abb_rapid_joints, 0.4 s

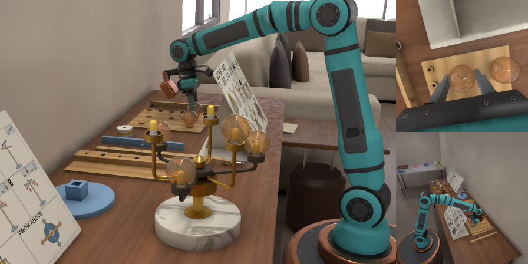R joints 5 11 100 -4 79 -20, 711 -67 54, -18 -5 -98, -29 96 0, 57. Base. Camera -48 1437 537, 42 -85 -32, -89 -45 2
MoveAbsJ [4.6,11.4,99.9,-3.9,78.8,-20.5], vmax, fine, tool0;
g_MoveTo 57.0;
Set_base [0.0,0.0,0.0];

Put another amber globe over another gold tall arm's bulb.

MoveAbsJ [1.8,8.2,94.9,-3.3,87.0,-18.3], vmax, fine, tool0;
g_MoveTo 53.1;
Set_base [-0.1,0.0,0.0];
